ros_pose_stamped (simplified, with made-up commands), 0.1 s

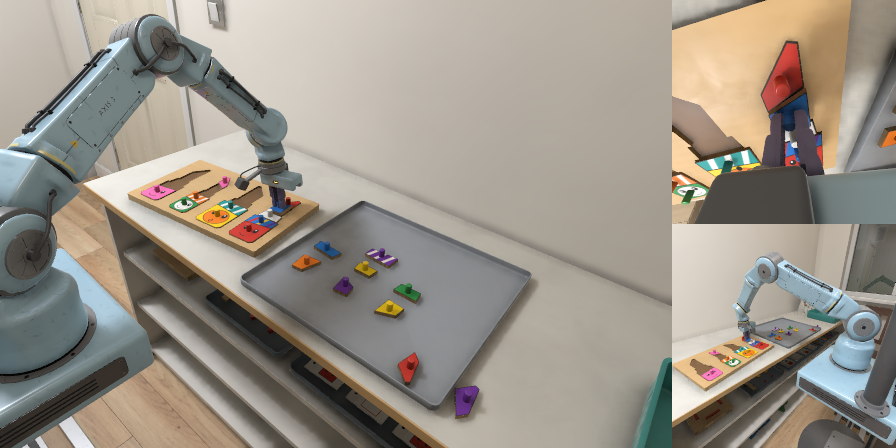R 651 109 45, 2 -12 -99, 14 -98 12, 11. Base. Camera -6 -645 637, 64 54 -55, 66 -75 4
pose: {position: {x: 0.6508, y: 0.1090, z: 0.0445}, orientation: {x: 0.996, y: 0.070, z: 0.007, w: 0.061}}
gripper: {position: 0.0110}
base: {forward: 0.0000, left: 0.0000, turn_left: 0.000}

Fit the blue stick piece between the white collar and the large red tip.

pose: {position: {x: 0.6508, y: 0.1111, z: 0.0425}, orientation: {x: 0.996, y: 0.070, z: 0.005, w: 0.055}}
gripper: {position: 0.0000}
base: {forward: 0.0000, left: -0.0001, turn_left: 0.000}
